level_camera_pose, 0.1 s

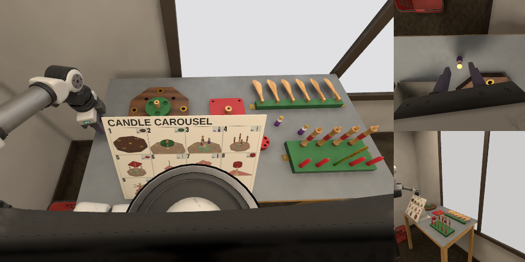R -341 577 357, -1 100 0, -24 -1 97, 42. Base. Head -2 60. Camera 661, 0 87 50, 100 0 0
R415644339499600500476499597042 B500500500 E500500

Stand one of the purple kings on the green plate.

R416651339
